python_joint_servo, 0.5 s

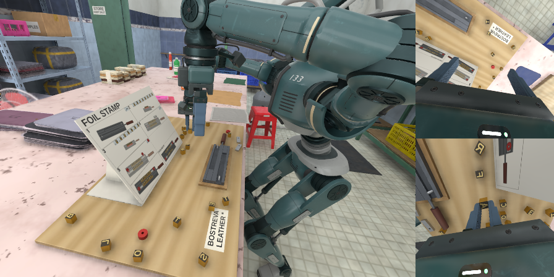R joints 104 33 -113 99 -81 73 -16, 466 -133 93, 1 0 -100, 98 -19 1, 17. L joints 131 48 -112 93 -63 98 -138, 454 265 309, 0 0 -100, 0 100 0, 110. Torso joints 301. Base. Camera 476 671 480, -10 -87 -48, -99 9 6
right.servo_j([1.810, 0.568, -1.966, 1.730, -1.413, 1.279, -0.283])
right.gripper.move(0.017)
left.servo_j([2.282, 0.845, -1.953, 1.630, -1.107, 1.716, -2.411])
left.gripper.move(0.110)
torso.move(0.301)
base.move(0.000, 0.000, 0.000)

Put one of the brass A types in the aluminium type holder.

right.servo_j([1.790, 0.197, -1.907, 1.691, -1.384, 1.254, 0.106])
right.gripper.move(0.010)
left.servo_j([2.281, 0.846, -1.954, 1.631, -1.107, 1.714, -2.411])
